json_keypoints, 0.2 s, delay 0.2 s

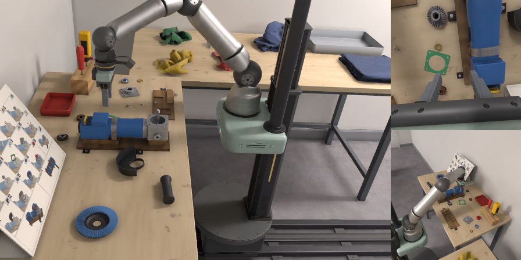R 582 208 132, 0 0 -100, 5 100 0, 52. Camera 418 1464 847, -11 -83 -55, -99 7 8
{"arm": {"points": [582.8, 207.2, 252.3, 580.5, 171.5, 132.2, 584.2, 243.9, 132.5]}}

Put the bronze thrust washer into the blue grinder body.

{"arm": {"points": [559.9, 112.7, 242.8, 554.3, 84.2, 122.7, 563.8, 142.4, 122.9]}}
